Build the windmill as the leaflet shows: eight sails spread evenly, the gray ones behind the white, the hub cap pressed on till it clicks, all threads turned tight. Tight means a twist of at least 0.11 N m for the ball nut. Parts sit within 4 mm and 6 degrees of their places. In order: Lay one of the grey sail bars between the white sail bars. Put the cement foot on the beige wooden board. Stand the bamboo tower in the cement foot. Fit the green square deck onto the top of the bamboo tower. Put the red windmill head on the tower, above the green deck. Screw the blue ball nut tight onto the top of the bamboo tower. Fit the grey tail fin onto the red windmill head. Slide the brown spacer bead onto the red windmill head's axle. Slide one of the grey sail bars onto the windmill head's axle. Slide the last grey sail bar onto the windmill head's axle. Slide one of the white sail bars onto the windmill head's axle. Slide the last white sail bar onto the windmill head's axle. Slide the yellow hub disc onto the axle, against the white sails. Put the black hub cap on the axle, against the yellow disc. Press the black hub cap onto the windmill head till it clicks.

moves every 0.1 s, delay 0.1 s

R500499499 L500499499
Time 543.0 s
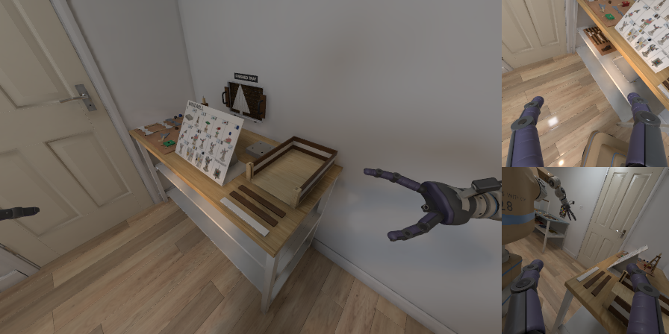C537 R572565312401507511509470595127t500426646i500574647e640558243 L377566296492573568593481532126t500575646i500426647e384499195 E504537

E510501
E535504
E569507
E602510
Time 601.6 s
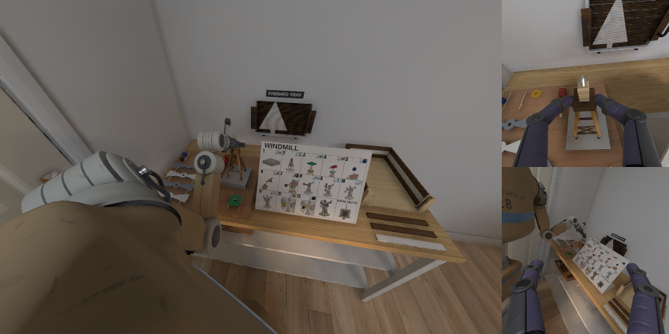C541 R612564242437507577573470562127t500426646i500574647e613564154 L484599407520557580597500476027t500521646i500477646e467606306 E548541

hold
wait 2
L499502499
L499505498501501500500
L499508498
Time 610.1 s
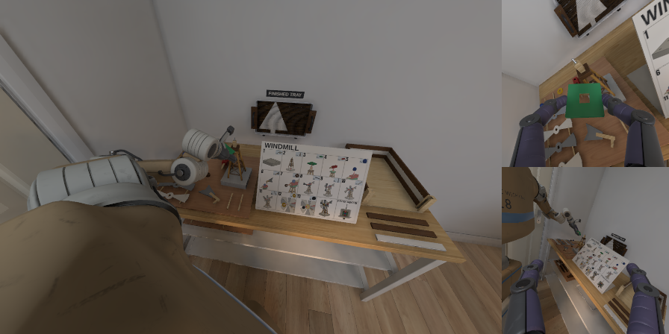C541 R612564242437507577573470562127t500426646i500574647e613564154 L476587388511562578580541456047t500531645i500467646e415572333 E548541

L504480538498486477500e544536503
L510492535497487475500e554543497
L514502528497489478500e556539493
L515506519497491483500e548527493
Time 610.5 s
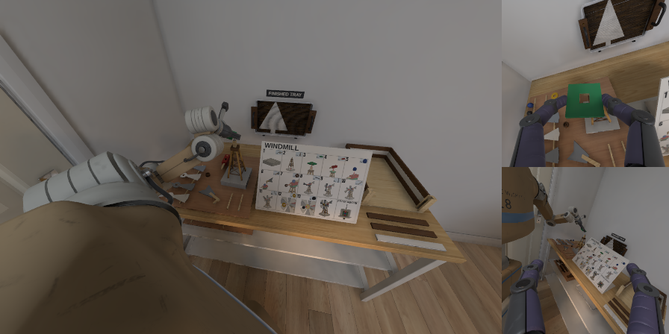C541 R612564242437507577573470562127t500426646i500574647e613564154 L480583402517562577595510471047t500531645i500467646e435587332 E548541

L510510510498494489500e536521490
L504514504e526520485
L500512500
hold
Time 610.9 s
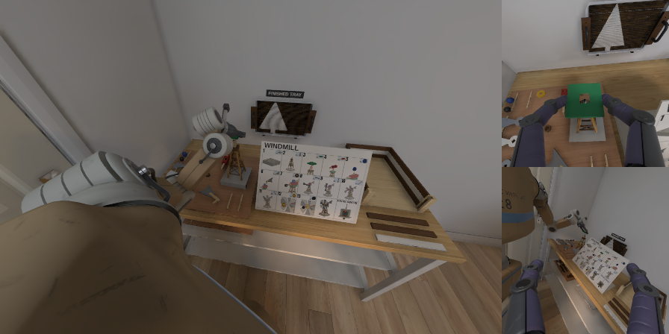C541 R612564242437507577573470562127t500426646i500574647e613564154 L483588405519562576597500476047t500531645i500467646e446594328 E548541

hold
hold
hold
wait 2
L499503502
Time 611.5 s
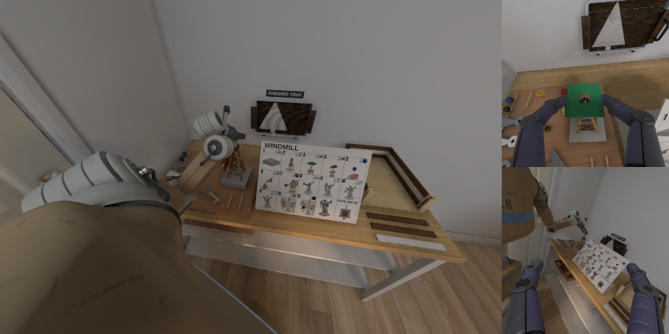C541 R612564242437507577573470562127t500426646i500574647e613564154 L483588405519561577597500476047t500531645i500467646e445595327 E548541

L500508504
L500510503
L500510500500499500500
L499510499
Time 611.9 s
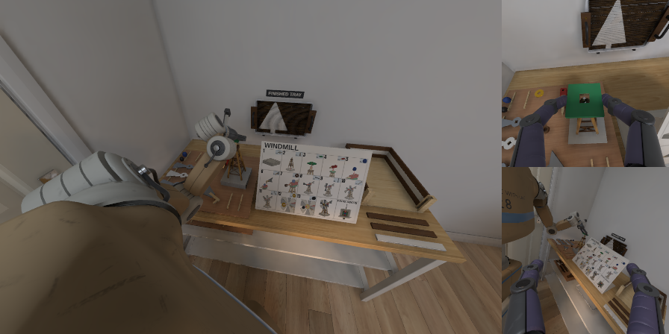C541 R612564242437507577573470562127t500426646i500574647e613564154 L483592406519562576597500476047t500531645i500467646e451598324 E548541

L498511499
L499512500
L499513500500499500500
L499511500
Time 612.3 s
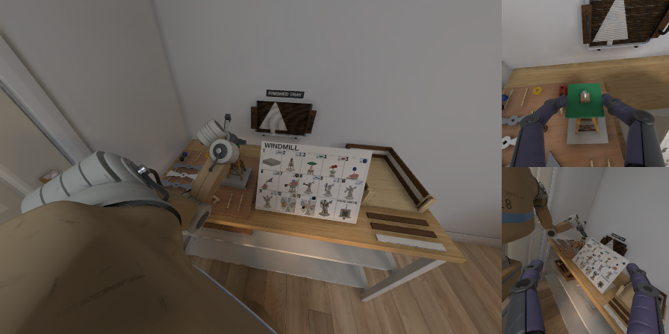C541 R612564242437507577573470562127t500426646i500574647e613564154 L483598406519562576597500477047t500531645i500467646e460601318 E548541

L499509499500498500500
hold
hold
L498499500
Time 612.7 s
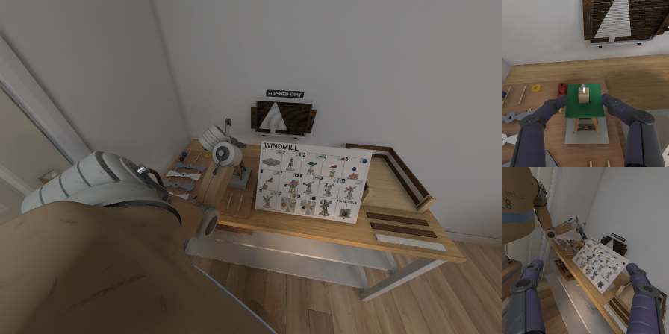C541 R612564242437507577573470562127t500426646i500574647e613564154 L483600406517562577598500478047t500531645i500467646e464602316 E548541

hold
hold
Lt500482495i500527492
Lt500494499i500510499
Lt500501500i500499500
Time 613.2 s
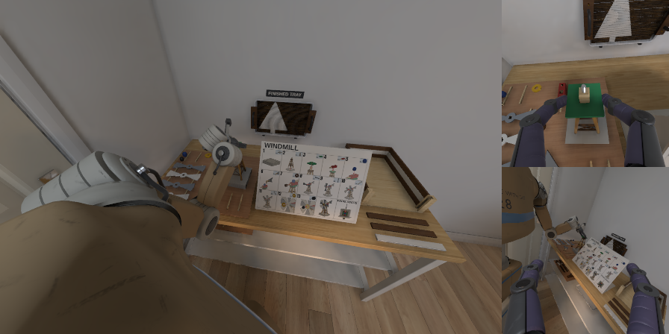C541 R612564242437507577573470562127t500426646i500574647e613564154 L483600406517562577598500478048t500531645i500467646e464602316 E548541

Lt500503500i500497500
Lt500505500i500495500
Lt500509500i500493500
Li500495500
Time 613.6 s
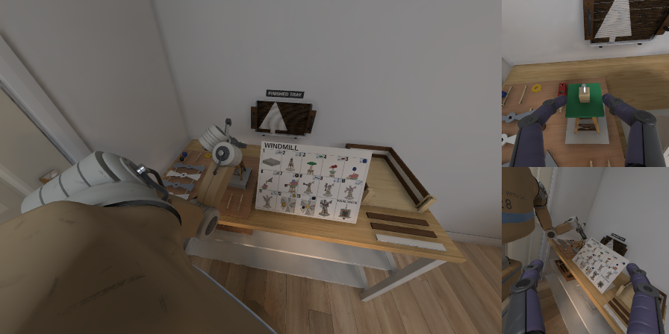C541 R612564242437507577573470562127t500426646i500574647e613564154 L483600406517562577598500478056t500536646i500463647e464602316 E548541

Lt500504500
hold
hold
L497492492t500498500i500503500
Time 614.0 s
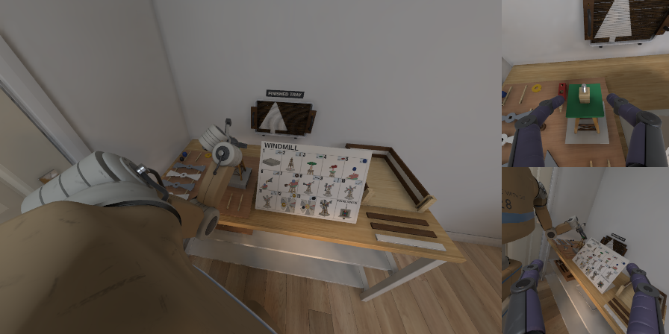C541 R612564242437507577573470562127t500426646i500574647e613564154 L483600406517562577598500478066t500541646i500459647e464602316 E548541

L496485484t500492500i500512499e439491517
L493482478t500497500i500504500
L493480477499500499500t500490499i500513498
L489475488498495496500t500501500i500497500
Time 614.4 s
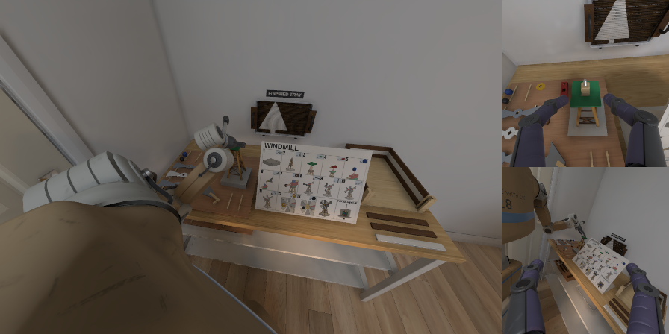C541 R612564242437507577573470562127t500426646i500574647e613565154 L481594399517561577598500479052t500536646i500467646e437596323 E548541

L484470504497490494500
L478467526495488496500
L474469542494490499500
L472477551493492502500
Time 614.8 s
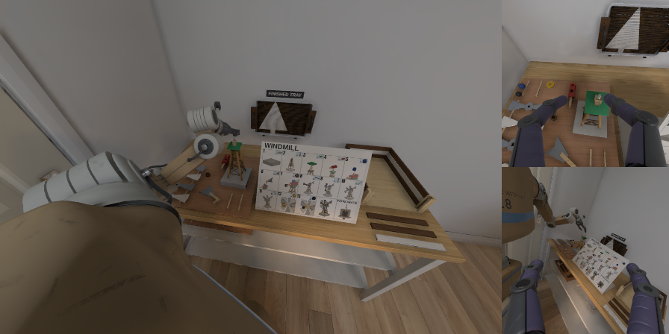C541 R612564242437507577573470562127t500426646i500574647e613564154 L473582408508565575600494494057t500537646i500464646e436585335 E548541

L473489554492494505500
L475505554491496508500
L480522549492498509500
L487540539493500509500
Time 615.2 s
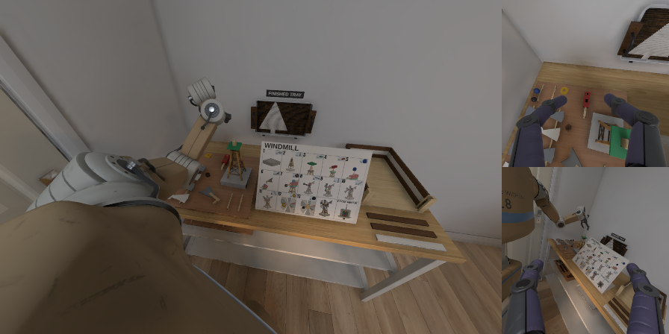C541 R612564242437507577573470562127t500426646i500574647e613565154 L463584430498575566600503500057t500537646i500463646e454578343 E548541

L494553527496502507500
L499560516499504505500
L501563508501505503500
L502564501503506500500
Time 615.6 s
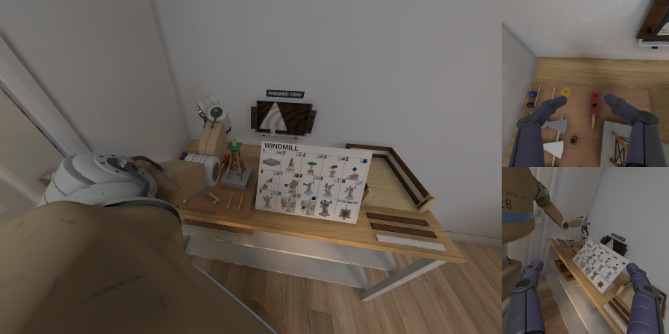C541 R612564242437507577573470562127t500426646i500574647e613565154 L462607438496578562599509495057t500537646i500463646e467581340 E548541

L503563497505507497500
L502557495508508495500
L501549495509508493500
L500538496507506495500
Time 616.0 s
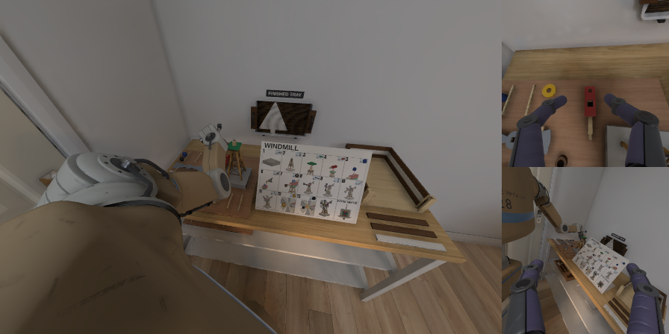C541 R612564242437507577573470562127t500426646i500574647e613565154 L464631437509573568599503484057t500537646i500463646e473589332 E548541

L499526498504503497500
L498513499
L498504499
hold
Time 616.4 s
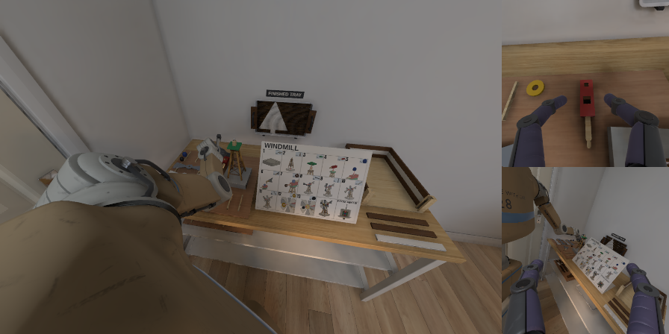C541 R612564242437507577573470562127t500426646i500574647e613565154 L464638437513570570598500482057t500537646i500463646e473590330 E548541

hold
hold
L500505500t500495500i500505500
L501512501
L502516501t500495500
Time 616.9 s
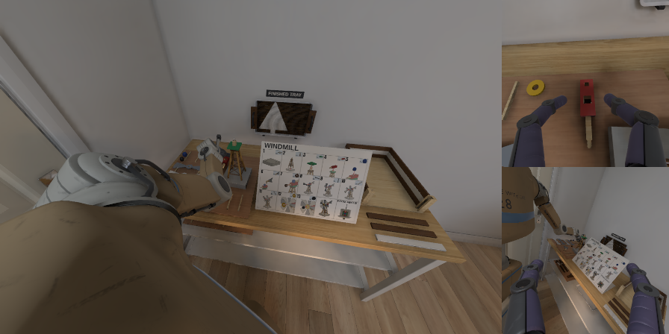C541 R612564242437507577573470562127t500426646i500574647e613565154 L464640437513570570598501482053t500535646i500465646e472590331 E548541

L501517501t500495500i500505500
L500515500t500495500i500505500
L500511500t500495500
L500506499t500496500i500504500
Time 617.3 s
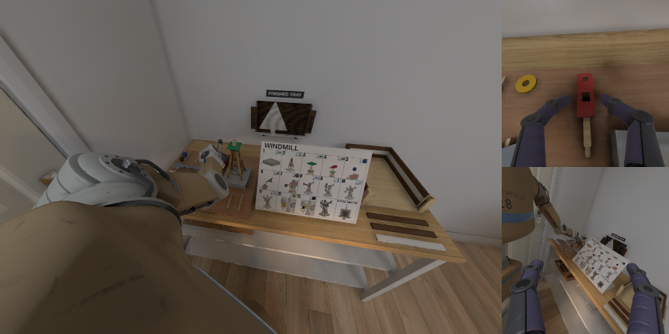C541 R612564242437507577573470562127t500426646i500574647e613564154 L465647438513570570598501482041t500529646i500471646e470589332 E548541

Lt500496500i500504500
Lt500496500i500504500
Lt500496500i500504500
Lt500496500i500504500
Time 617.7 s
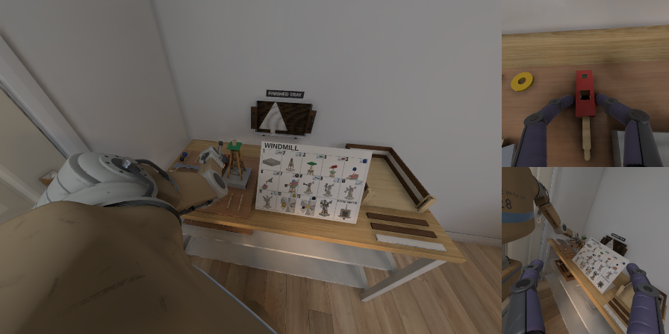C541 R612564242437507577573470562127t500426646i500574647e613565154 L465648438512570570598501482032t500524646i500475646e469589332 E548541

Lt500496500i500504500
Lt500496500i500504500
Lt500501500i500501500
Lt500493497i500512496
Lt500484494i500524491
Lt500477490i500531485
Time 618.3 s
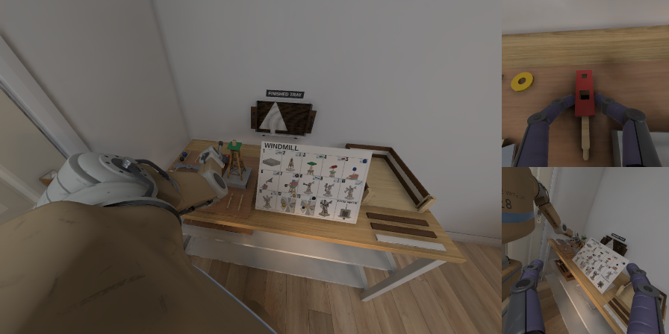C541 R612564242437507577573470562127t500426646i500574647e613565154 L465648438513570570598501482024t500520645i500480646e469589332 E548541

hold
Li500531485
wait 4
L500487498
L500475498
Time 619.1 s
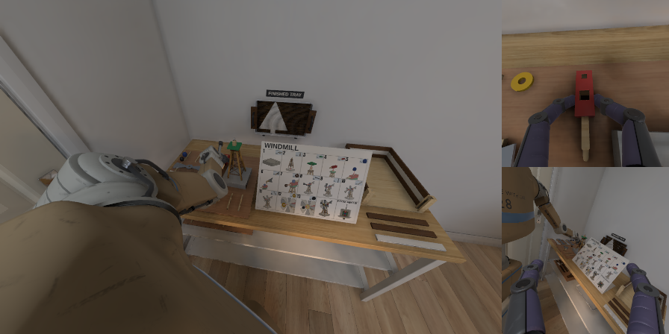C541 R612564242437507577573470562127t500426646i500574647e613565154 L465648438513570570598501482022t500518645i500480646e469589332 E548541

L499466499500501499500
L499461499501503498500
L497452496502506496500
L496444493503508494500
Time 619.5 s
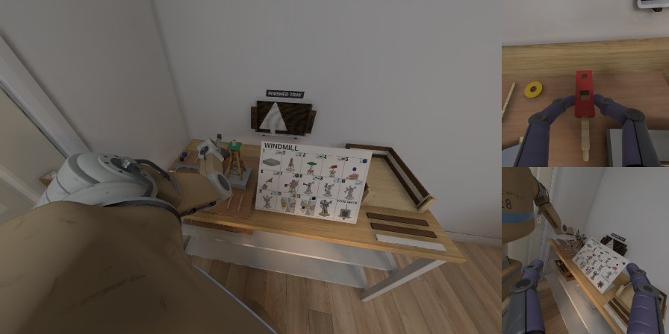C541 R612564242437507577573470562127t500426646i500574647e613564154 L465634438516569571598499479022t500518645i500480646e474589331 E548541

L497437488503508494500
L500433483503507496500
L505434478503505498500
L509435473
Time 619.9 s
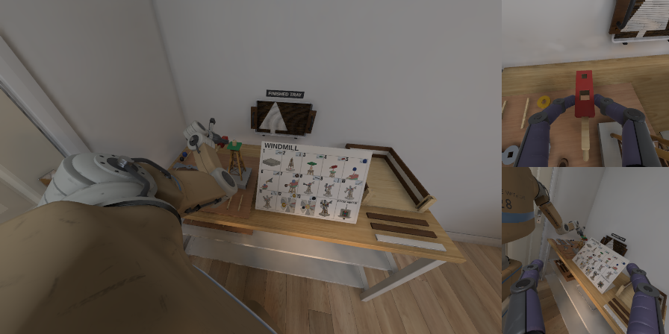C541 R612564242437507577573470562127t500426646i500574647e613565154 L464608432527564571595494469022t500518645i500480646e478587332 E548541

L515438468502501500500
L521443464501500501500
L528452461500498502500e485514493
L532462459498497503500e477513495
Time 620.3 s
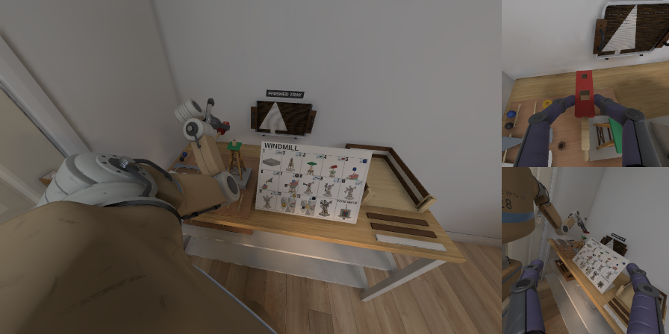C541 R612564242437507577573470562127t500426646i500574647e613565154 L471584419527563573595496469022t500518645i500480646e476591329 E548541

L531483464495496504500e472511497
L525504473493495505500e474509497
L513517486e484509494
L504518495498499501500e494508491
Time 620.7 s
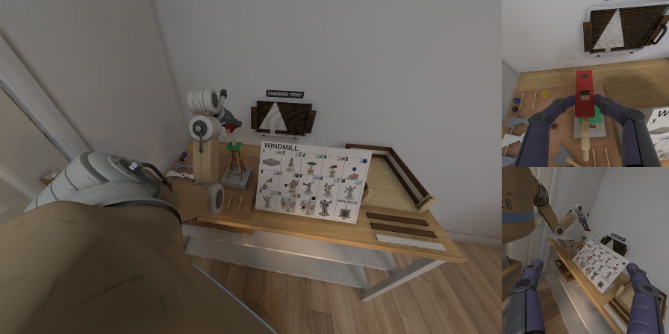C541 R612564242437507577573470562127t500426646i500574647e613565154 L483579405517569570597501476022t500518645i500480646e465595327 E548541

L500511499
hold
hold
hold
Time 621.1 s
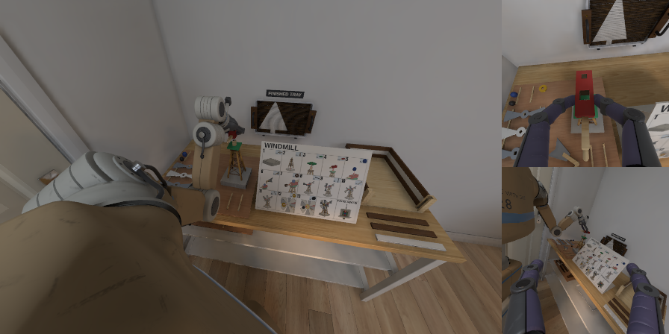C541 R612564242437507577573470562127t500426646i500574647e613564154 L483583405516570570597501476022t500518645i500480646e465597325 E548541

hold
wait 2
L498505500499500500500
L498510501
L498512501
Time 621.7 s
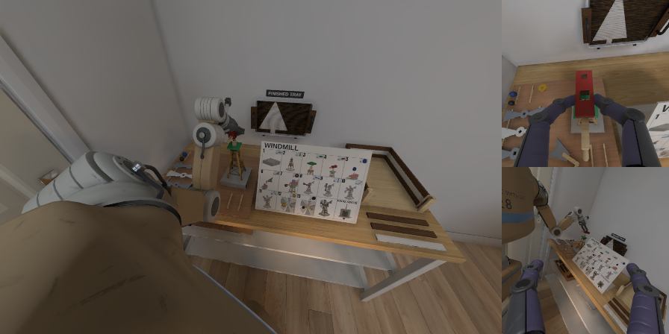C541 R612564242437507577573470562127t500426646i500574647e613564154 L483586405517570569597500476022t500518645i500480646e465597324 E548541

L499511500
L499511500
L499511500
L499512499
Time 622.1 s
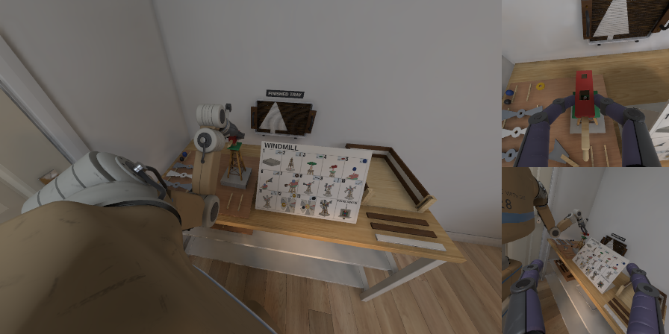C541 R612564242437507577573470562127t500426646i500574647e613564154 L483591406517570569597500476022t500518645i500480646e464600321 E548541

L499512499500499500500
L499511499
L499509500500499500500
L499505499500499500500
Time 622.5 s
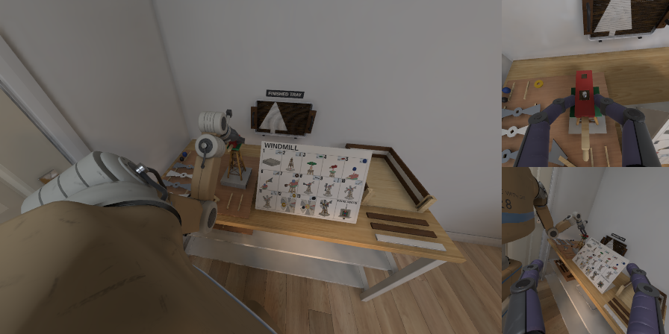C541 R612564242437507577573470562127t500426646i500574647e613564154 L483596405516571569597500477021t500518645i500480646e463602318 E548541

hold
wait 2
L499500500t500489496i500517494
L499499500t500500501i500501500
Lt500502500i500498500
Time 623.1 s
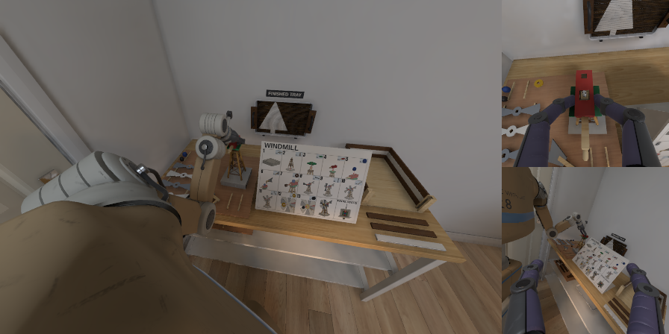C541 R612564242437507577573470562127t500426646i500574647e613564154 L483596405515570569598501478022t500519645i500480646e462602318 E548541

Lt500504500i500496500
Lt500508500i500493500
Lt500509500i500493500
Lt500506500i500496500
